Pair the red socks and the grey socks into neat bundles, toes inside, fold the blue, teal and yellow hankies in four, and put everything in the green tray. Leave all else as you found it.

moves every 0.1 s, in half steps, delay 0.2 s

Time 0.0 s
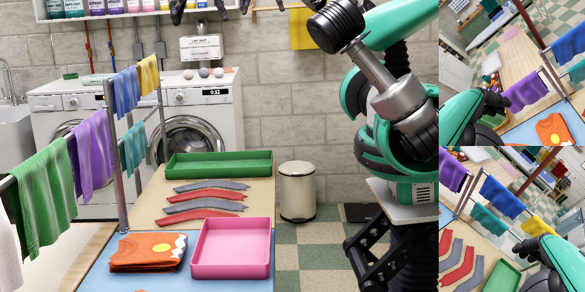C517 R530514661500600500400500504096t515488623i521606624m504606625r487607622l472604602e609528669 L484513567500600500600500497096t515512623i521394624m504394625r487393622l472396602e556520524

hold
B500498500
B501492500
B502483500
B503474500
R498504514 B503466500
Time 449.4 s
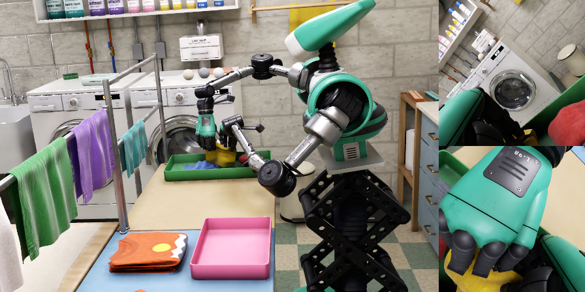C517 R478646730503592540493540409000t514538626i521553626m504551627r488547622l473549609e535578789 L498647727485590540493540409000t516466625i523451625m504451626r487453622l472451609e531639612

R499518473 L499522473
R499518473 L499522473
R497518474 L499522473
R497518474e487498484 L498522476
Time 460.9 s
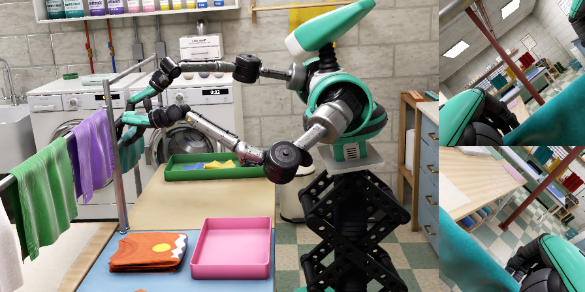C517 R419602674488599499401488493016t515530625i521561626m504560625r487560622l472561609e516570728 L414602624441579517576562478015t515470625i521440627m504441626r488441622l473437609e531615582

Ri500497499m500494500r500494500l500494500 Li500505498m500507499r500506500l500504500
Rt500503499m500493499r500494500l500494500 Lm500507499r500506499l500504500
Rm500492499r501494499l500495500 Lm500508499r500506499l500505500
Rt500506499i499496499m501497498l500498500 Lt500493498i499505498m500503498r500502499l500507500
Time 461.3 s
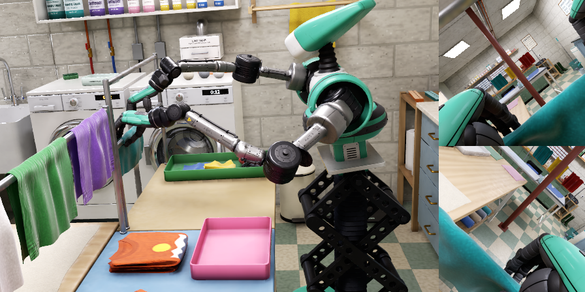C517 R419602674488599499401488494015t515528625i522559626m504556627r487554622l472553610e516570728 L413602624441579517576562478014t516472625i522442627m504445627r487447623l473443609e531615582

Rt500511498i499494499m501496498r501496499 Lt500489497i499508498m501504497r501503499
Rt500515496i499492498m501495497r501496498 Lt500484496i499510497m501505496r501504498l500504500
Rt501518495i500491497m500493497 Lt501484496i499511497r501504498
Ri500490497
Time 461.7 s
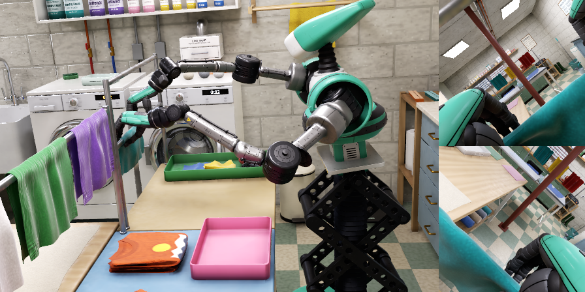C517 R419602674488599499401488493014t516528625i521558626m504556627r487553623l472550610e516570728 L413602625441579517576562478012t516471625i521442627m504446627r487449623l473450609e531615582

hold
hold
hold
hold
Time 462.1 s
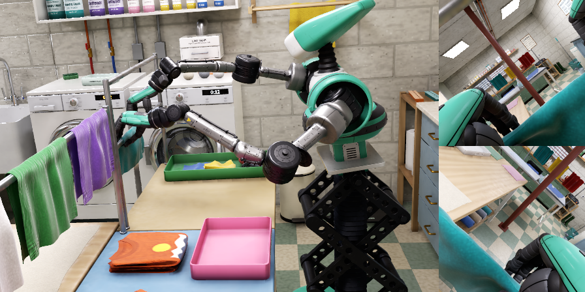C517 R419602675488599499401488493013t516529625i522558627m503555627r487553623l472550610e516570728 L413602625441579517576561478012t516470625i521442627m504446626r487449622l473450609e531615582

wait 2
R504496499 L504496499
R504494499 L506496498
R504490499 L507494499
R504488499 L509492498r501503499
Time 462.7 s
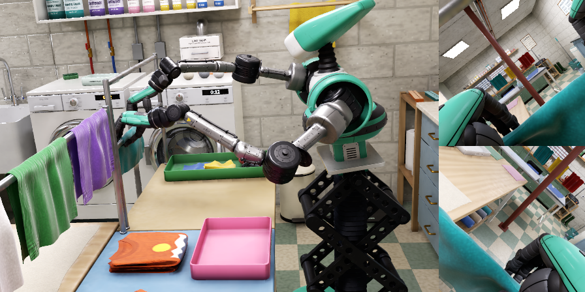C517 R419602675488599499401488493013t516529625i522558627m503556627r487553623l472550610e516570728 L413602625441579517576561478012t516470625i521442627m504446626r487449622l473450609e531615582

R504486499 L510490497
R506484501l500499500 L512488498
R507482499t500518495 L513486497
R507482499m501493497 L513484497m500507497
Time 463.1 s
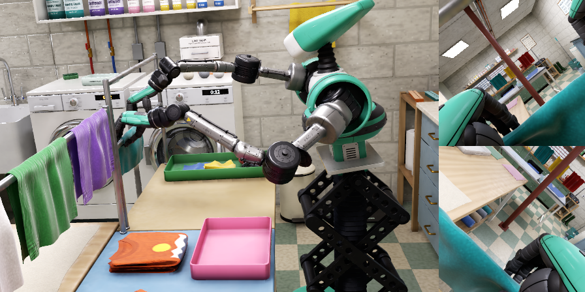C517 R418602675488599499401488493013t516528625i522558627m503555627r487553623l472550610e517570728 L413602624441579517576561478012t516470625i521442627m504445626r487448623l473450610e531615582

R507480499 L515482496
R508480501
L516480497t500484496
R508488501 L517480496
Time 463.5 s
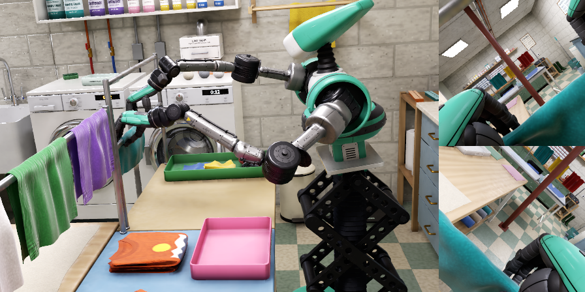C517 R418600674488599499401488493014t517527626i522557627m504555627r488551622l472549610e517569727 L413602624442579517576561477012t516470625i521442627m503445627r487448623l473450610e531615581

R508496501 Li499513496
R508500501t499511497i499496498m500496498r500501500 L515478496t500484495m501509496r501506497
L515478496
R506502501t499509498 Lt500483495
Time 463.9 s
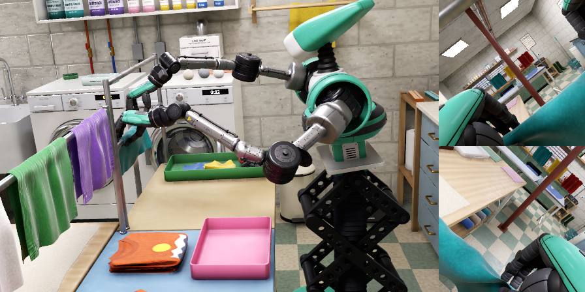C517 R419597674488599499401488493003t516534624i521553625m504551625r488549621l472549610e517568727 L414602624442579517576561478013t516469625i521440628m503443628r487446624l473450609e531615581

R506500501t500510497i500496499 L515480496r501506497
R506498501t500511497 L515480496
R506498501t500512496i500495498m501496498 L513484497r501505498
R503498500 L506496498t500491497i500508497m501507497r500501500
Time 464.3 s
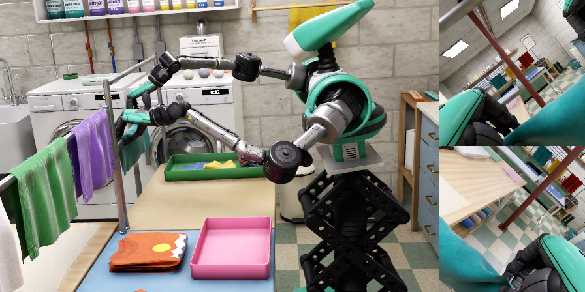C517 R419597674488599499401488493001t516535624i521552625m503551625r488550621l472549610e517568727 L415600624441579517576561478012t516469625i521442627m503443628r487448622l473451609e532614580

R498498501 L500498500t500494498
R498496501 L502496499t500496499i500504499
R500492500 L504494499t499497499m500503499
hold
